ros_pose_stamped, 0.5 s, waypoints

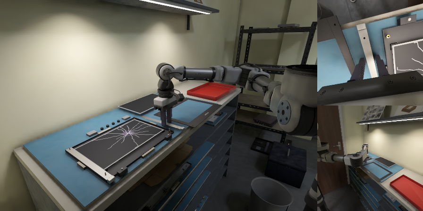R 684 -97 27, -3 0 -100, 10 100 0, 30. Base. Camera 337 512 376, 50 -79 -36, -85 -53 -2
pose: {position: {x: 0.6840, y: -0.0967, z: 0.0266}, orientation: {x: -0.049, y: -0.999, z: 0.000, w: 0.014}}
gripper: {position: 0.0300}
base: {forward: 0.0000, left: 0.0000, turn_left: 0.000}

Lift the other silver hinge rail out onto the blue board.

pose: {position: {x: 0.6916, y: -0.0338, z: 0.0602}, orientation: {x: -0.050, y: -0.999, z: -0.001, w: 0.009}}
